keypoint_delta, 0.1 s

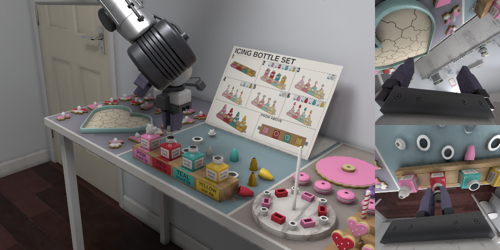R -40 435 1069, 0 100 0, 77 0 -64, 16. L -164 431 1388, -53 64 -56, 14 -59 -80, 94. Base. Camera 570, 0 38 93, 100 0 0

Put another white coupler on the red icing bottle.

R500502500504500497498500503 L500500500 B500500500
